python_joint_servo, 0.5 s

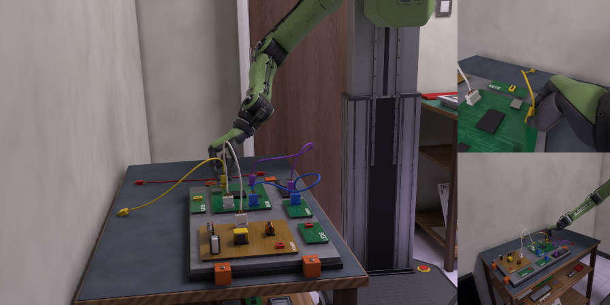R joints -15 47 77 -46 117, 385 -597 843, 43 -4 -90, 1 -100 5, 6, tips 14 32 124, 16 60 125, 6 45 63, -10 44 56. Torso joints 822. Base. Camera 1671 -613 1271, -96 3 -27, 4 100 -5
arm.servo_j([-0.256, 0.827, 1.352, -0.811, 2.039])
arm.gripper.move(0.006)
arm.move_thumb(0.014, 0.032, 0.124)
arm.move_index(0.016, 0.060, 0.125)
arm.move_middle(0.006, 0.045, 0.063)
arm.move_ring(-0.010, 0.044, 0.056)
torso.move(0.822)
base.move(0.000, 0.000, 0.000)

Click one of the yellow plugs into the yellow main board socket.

arm.servo_j([-0.214, 0.804, 1.343, -0.887, 2.065])
arm.gripper.move(0.000)
arm.move_thumb(0.017, 0.054, 0.116)
arm.move_index(0.020, 0.037, 0.116)
arm.move_ring(-0.010, 0.043, 0.056)
